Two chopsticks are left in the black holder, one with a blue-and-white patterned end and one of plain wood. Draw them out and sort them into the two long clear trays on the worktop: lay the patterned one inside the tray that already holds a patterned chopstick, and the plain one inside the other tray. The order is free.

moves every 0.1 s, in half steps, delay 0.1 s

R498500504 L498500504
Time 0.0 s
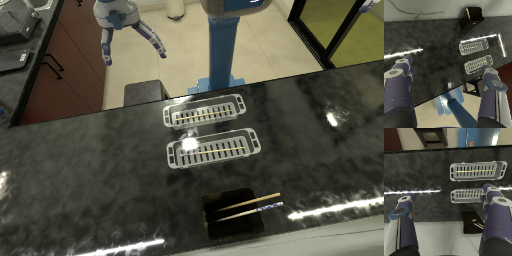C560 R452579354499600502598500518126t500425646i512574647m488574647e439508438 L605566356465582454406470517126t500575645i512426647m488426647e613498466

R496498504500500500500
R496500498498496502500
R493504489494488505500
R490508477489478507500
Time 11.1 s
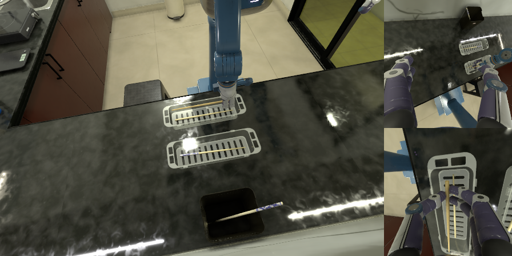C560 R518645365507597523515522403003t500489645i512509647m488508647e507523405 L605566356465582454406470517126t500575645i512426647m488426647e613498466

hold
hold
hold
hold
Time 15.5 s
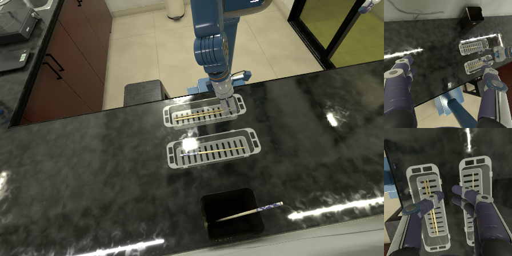C560 R519629344529596495506493400015t500483646i512516647m488515646e493514409 L605566356465582454406469517126t500575645i512426647m488426647e613498466

R501478424470514479500
R503480423468514479500
R501480426470514479500
R501480428470514479500
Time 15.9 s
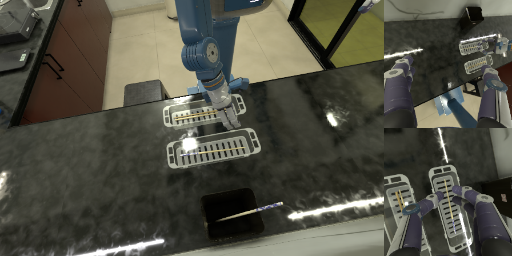C560 R520624326542587472494472404015t500483646i512516647m488515646e485516406 L605566356465582454406469517126t500575645i512426647m488426647e613498466

R502484436472512480500
R502484438474512482500
R503486440474512482500
R502484436474512480500
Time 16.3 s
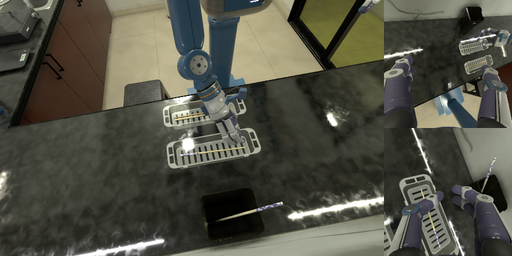C560 R520620311549574454481458412015t500483646i512516647m488515646e481520402 L605566356465582454406470517126t500575645i512426647m488426647e613498466

R503484427472512478500
R509486419470514479500
R516490412470514479500
R525498421474512482500
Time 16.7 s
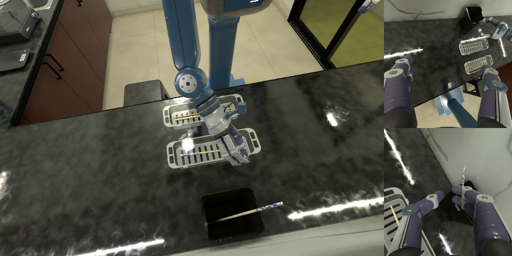C560 R521617293554556437466446423015t500483646i512516647m488515646e480527396 L605566356465582454406470517126t500575645i512426647m488426647e613498466

R528506437479508486500
R525510462485506489500
R518510482491504493500
R510504499496502496500
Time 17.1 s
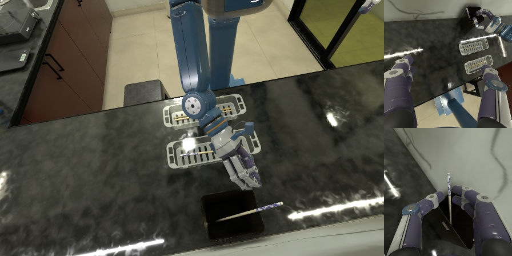C560 R526618280555542428456441432015t500483646i512516647m488515646e485539389 L605566356465582454406469517126t500575645i512426647m488426647e613498466

R505500506
hold
hold
hold
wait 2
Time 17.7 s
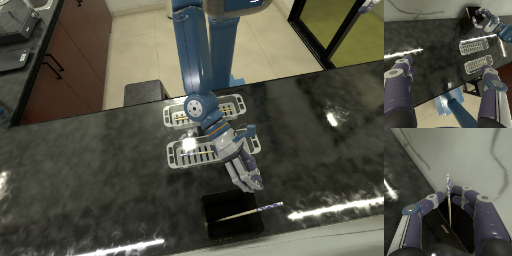C560 R527618279554541427456440433015t500483646i512516647m488515646e486541388 L605566356465582454406470517126t500575645i512426647m488426647e613498466

R499500508
hold
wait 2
R508504497t500497500i500502500m500503501
R517512484
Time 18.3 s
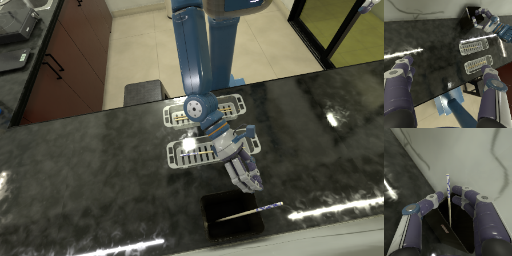C560 R527618279554541427456440433015t500483646i512516647m488515646e486541388 L605566356465582454406470517126t500575645i512426647m488426647e613498466

R524520474498500500500t500498500
R528524471m500501500
R526520478
R521516486
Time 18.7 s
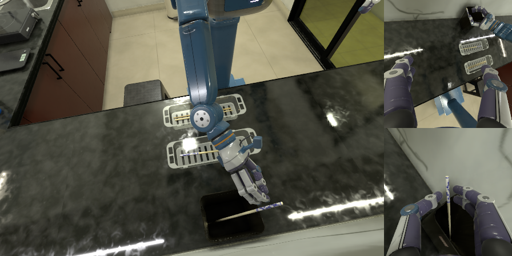C560 R531622272555541427456440434020t500481646i512518647m488518647e489550385 L605566356465582454406470517126t500575645i512426647m488426647e613498466

R514508497
R507504505500500500500
hold
hold
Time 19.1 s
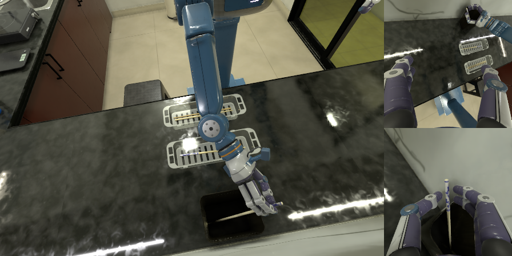C560 R535625267554541427456440434020t500481646i512518647m488518647e491559383 L605566356465582454406470517126t500575645i512426647m488426647e613498466

hold
hold
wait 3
R500496522
hold
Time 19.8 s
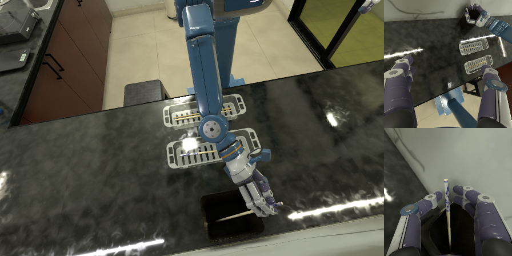C560 R535625266554541427456440434020t500481646i512518647m488518647e491559383 L605566356465582454406469517126t500575645i512426647m488426647e613498466

hold
hold
R500500520
hold
hold
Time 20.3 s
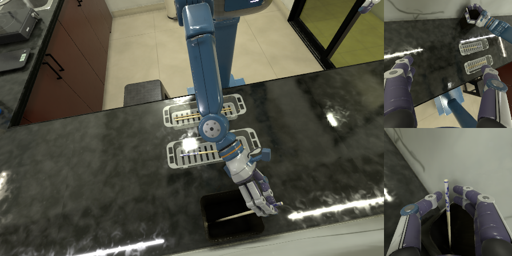C560 R535625267554541427456440434020t500481646i512518647m488518647e491559383 L605566356465582454406470517126t500575645i512426647m488426647e613498466

hold
Rt500506500i500494500m500494500
hold
Rt500506500i500494500m500494500
Rt500506500i500494500m500494500
Rt500506500i500494500m500494500
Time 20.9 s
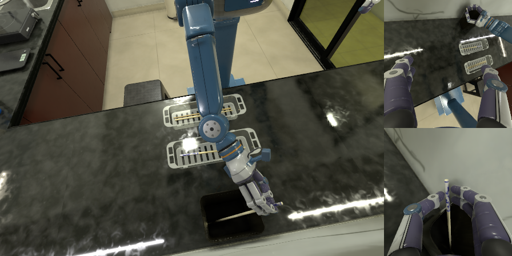C560 R535625267554541427456440434009t500486646i512513647m488513647e491559383 L605566356465582454406470517126t500575645i512426647m488426647e613498466

Rt500506500i500494500m500494500
Rt500502499i500497499m500498499
Rt500505497i500495497m500496497
hold
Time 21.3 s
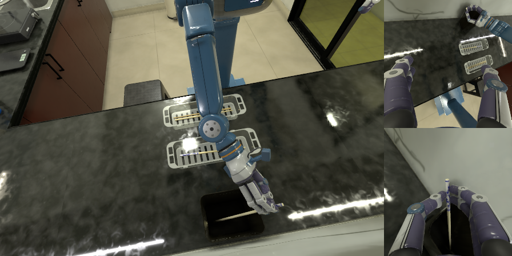C560 R535625267554541427456440434004t500489647i512510648m488510648e491559383 L605566356465582454406470517126t500575645i512426647m488426647e613498466

Rt500506497
Rm500497499
R500498522
hold
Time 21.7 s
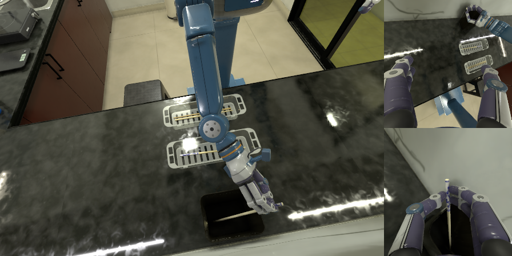C560 R535625267554541427456440434003t500489646i512509647m488509646e491559383 L605566356465582454406469517126t500575645i512426647m488426647e613498466

hold
R504488520
R510476521
R522456524499500508500
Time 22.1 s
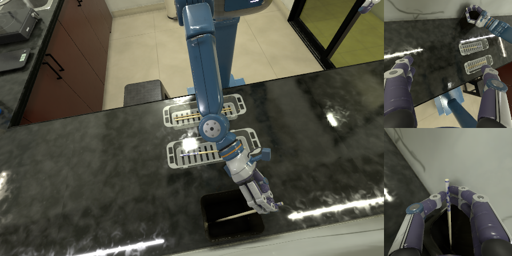C560 R535625267554541427456440434003t500490646i512509647m488510647e491558383 L605566356465582454406470517126t500575645i512426647m488426647e613498466

R533438527497500516500
R539424531496500524500
R539422533497500528500
R531434531496500526500
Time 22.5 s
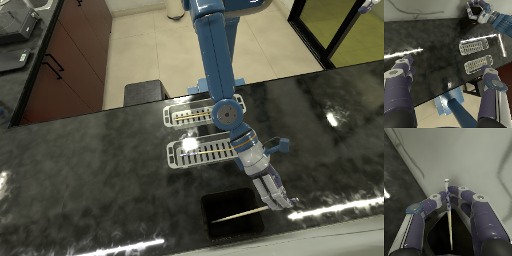C560 R541613268550546426462435434003t500490646i512509647m488510647e496549387 L605566356465582454406470517126t500575645i512426647m488426647e613498466

R519452532498498520500
R512462539502498518500
R506464548504498518500
R498470566506496524500
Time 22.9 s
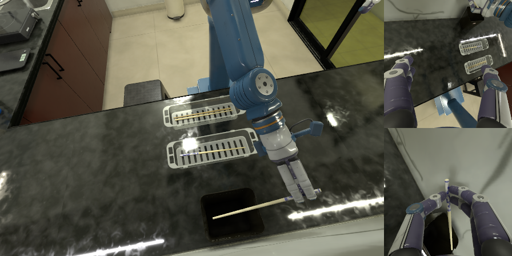C560 R547601270542553426474429435003t500490646i512509647m488510647e502540392 L605566356465582454406470517126t500575645i512426647m488426647e613498466

R488478585509494529500
R476494593513494531500
R470512591517496531500
R469534583523496530500
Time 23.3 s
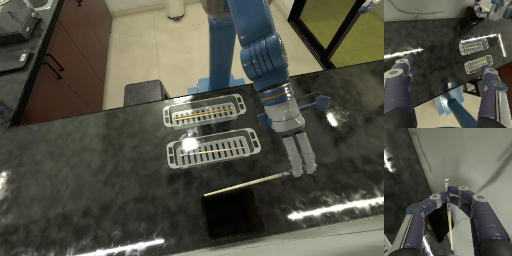C560 R545597284532564430490429431003t500490646i512509647m488510647e506527402 L605566356465582454406469517126t500575645i512426647m488426647e613498466

R473550575529496528500
R474562569532498525500
R476568562534500521500
R477572558537500515500
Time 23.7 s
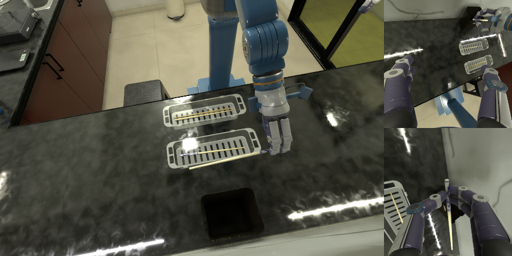C560 R538606298519580443505441419003t500490646i512509647m488510647e509522407 L605566356465582454406470517126t500575645i512426647m488426647e613498466

R479574554539500509500
R479574552541500506500
R480576550541502504500
R480580550541502504500
